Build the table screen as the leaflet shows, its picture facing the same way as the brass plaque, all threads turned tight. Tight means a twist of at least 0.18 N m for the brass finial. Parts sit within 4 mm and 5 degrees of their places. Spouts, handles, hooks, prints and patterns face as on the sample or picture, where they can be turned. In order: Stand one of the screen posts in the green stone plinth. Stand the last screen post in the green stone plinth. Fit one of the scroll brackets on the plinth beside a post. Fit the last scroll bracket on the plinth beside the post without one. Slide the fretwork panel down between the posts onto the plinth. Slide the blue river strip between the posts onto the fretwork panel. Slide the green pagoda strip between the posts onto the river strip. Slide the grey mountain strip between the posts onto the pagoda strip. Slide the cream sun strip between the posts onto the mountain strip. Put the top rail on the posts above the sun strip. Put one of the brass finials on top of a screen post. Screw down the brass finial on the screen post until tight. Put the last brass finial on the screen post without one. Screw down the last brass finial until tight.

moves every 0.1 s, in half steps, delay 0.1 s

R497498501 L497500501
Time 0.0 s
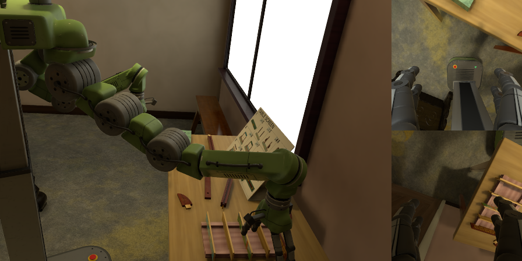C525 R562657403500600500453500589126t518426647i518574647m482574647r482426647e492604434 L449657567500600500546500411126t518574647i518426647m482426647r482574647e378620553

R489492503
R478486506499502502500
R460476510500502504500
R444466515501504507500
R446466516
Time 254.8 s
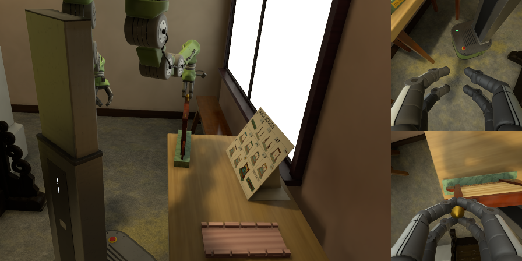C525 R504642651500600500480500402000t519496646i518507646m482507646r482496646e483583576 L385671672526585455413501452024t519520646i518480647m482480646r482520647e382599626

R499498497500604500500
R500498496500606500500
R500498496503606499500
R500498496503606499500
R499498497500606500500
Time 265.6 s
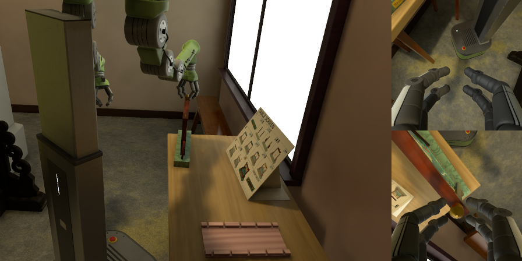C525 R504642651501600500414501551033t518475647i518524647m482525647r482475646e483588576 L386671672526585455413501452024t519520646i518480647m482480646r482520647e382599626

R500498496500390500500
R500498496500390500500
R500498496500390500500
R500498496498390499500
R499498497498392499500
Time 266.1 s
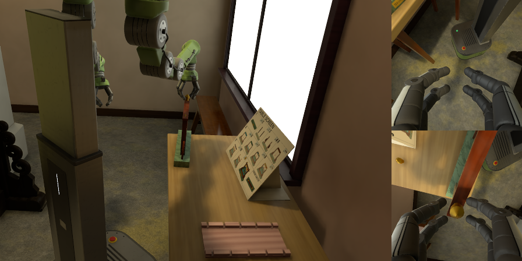C525 R504642651500600500411500455033t518475647i518524647m482525647r482475646e483586576 L385671672526585455413501452024t519520646i518480647m482480646r482520647e382599626

R499498497500390500500
R499498497500390500500
R500498496500390500500
R502498496500390500500
R500498496500390500500
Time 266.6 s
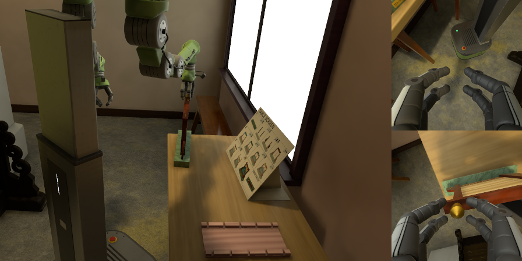C525 R503642651501600500489500401033t518475647i518524647m482525647r482475646e483583576 L385671672526585455413501452024t519520646i518480647m482480646r482520647e382599626

R500498496500392500500e501480503
R500498496500392500500
R500498496500390500500
R500498496500390500500
R499498497500390500500
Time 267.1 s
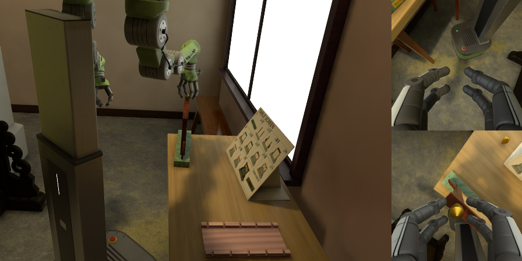C525 R504642651501600500577499436033t518475647i518524647m482525647r482475646e483580576 L385671672526585455413501452024t519520646i518480647m482480646r482520647e382599626

R500498496500392500500
R499498497500394500500
R500498496500412500500
R500496496500436500500
R505498487500466500500
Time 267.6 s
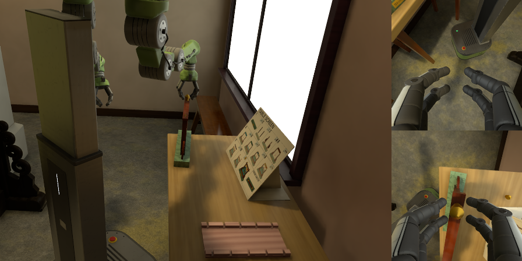C525 R504642651501600500597499524033t518475647i518524647m482525647r482475646e483576576 L385671672526585455413501452024t519520646i518480647m482480646r482520647e382599626

R506498481500488500500
R506498476
R508498477
R504498484
hold
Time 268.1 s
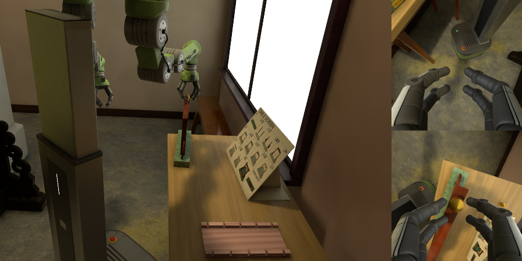C525 R505642647501600500592499539033t518475647i518524647m482525647r482475646e483577572 L385671672526585455413501452024t519520646i518480647m482480646r482520647e382599626

R499498497
hold
Rt500503500i500497500m500497500r500503500
Rt500505500i500495500m500495500r500505500
Rt500505500i500495500m500495500
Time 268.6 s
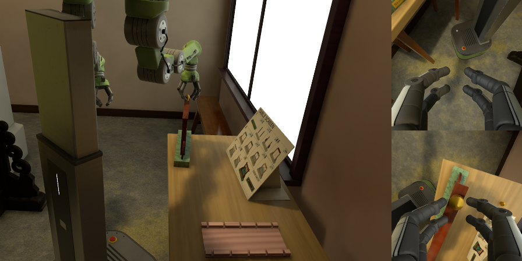C525 R505642647501600500592499539032t518476647i518524647m482524647r482476646e483578572 L385671672526585455413501452024t519520646i518480647m482480646r482520647e382599626

Rt500505500i500495500m500495500r500505500
Rt500505500i500495500m500495500r500505500
Rt500501500i500499500m500495500r500505500
Rm500495500r500505500
Ri500500499m500495500r500505500
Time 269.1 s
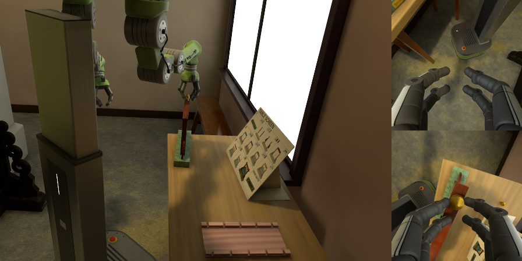C525 R505642646501600500592499538023t518481647i518520647m482517647r482483647e483578572 L385671672526585455413501452024t519520646i518480647m482480646r482520647e382599626

Rt500500499m500495500r500505500
Rm500495500r500505500
Rm500495500r500505500
Rm500494500r500505500
Rm500494500r500505500
